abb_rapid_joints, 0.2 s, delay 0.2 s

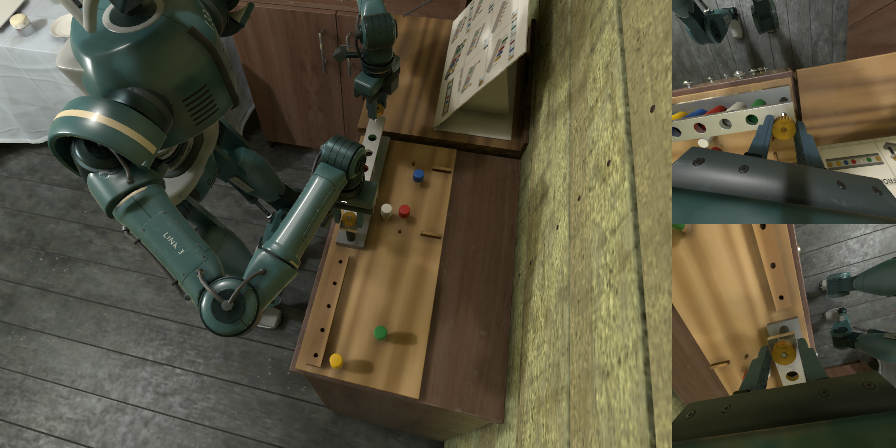R joints 69 36 -75 111 -105 99 164, 406 -116 115, 0 0 -100, -100 3 0, 38. L joints 88 47 -92 115 -93 87 45, 407 171 140, 0 0 -100, 39 92 0, 29. Torso joints 400. Base. Camera 543 -554 917, -18 46 -87, 97 24 -7
T_ROB_R: MoveAbsJ [68.8,35.5,-74.7,111.4,-105.3,98.6,164.0], vmax, fine, tool0;
T_ROB_R: g_MoveTo 38.0;
T_ROB_L: MoveAbsJ [87.5,46.8,-92.0,114.8,-93.4,87.3,45.3], vmax, fine, tool0;
T_ROB_L: g_MoveTo 29.0;
Set_torso [399.5];
Set_base [0.0,0.0,0.0];

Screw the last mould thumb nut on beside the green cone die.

T_ROB_R: MoveAbsJ [68.8,35.4,-74.6,111.4,-105.3,98.8,165.2], vmax, fine, tool0;
T_ROB_R: g_MoveTo 37.7;
T_ROB_L: MoveAbsJ [87.2,46.8,-92.2,114.7,-93.8,87.0,45.3], vmax, fine, tool0;
T_ROB_L: g_MoveTo 0.2;
Set_base [-0.1,0.1,0.0];
